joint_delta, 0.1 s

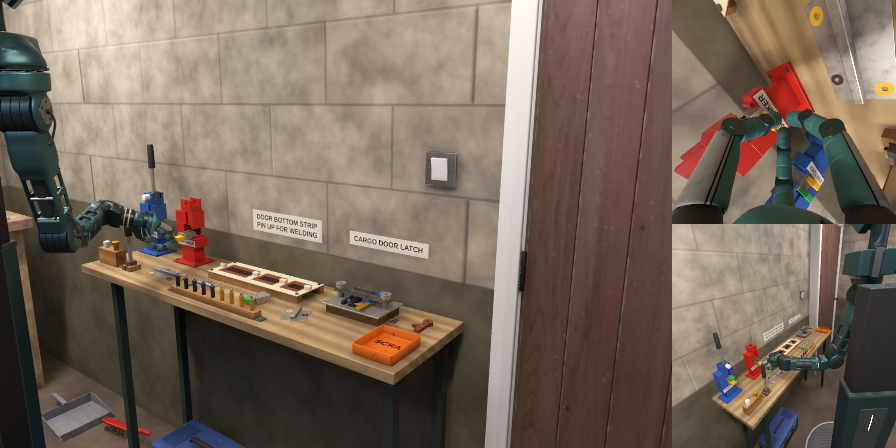R joints -96 12 87 -73 -78 -59, 201 499 103, 42 64 -64, -90 21 -39, 10, tips 0 -12 153, 11 6 153, -13 8 153. Torso joints 762. Base. Camera 907 -1239 577, -8 97 -23, 100 8 -1

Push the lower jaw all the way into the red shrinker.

R501503497499499501490t500505500i495497500m505497500 B500500500
